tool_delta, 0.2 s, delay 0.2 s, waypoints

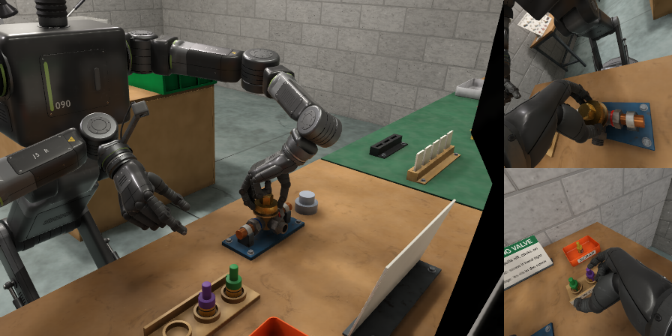R -118 402 687, 76 64 5, 6 0 -100, 45, tips 15 6 124, 15 88 126, 6 44 74, -10 41 66, -21 39 60. L 42 476 880, 0 100 -1, 99 0 -15, 45, tips 21 -16 124, 23 -77 125, 5 -75 125, -10 -42 56, -22 -42 51. Base. Camera 563, 1 40 91, 100 -2 0

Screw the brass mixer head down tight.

R500499500500500500501t500500500i500499499m501500500r500500500l500501499 L502500497500500491505t500503500i500497500m500497500r500500500l500500500 B500499500
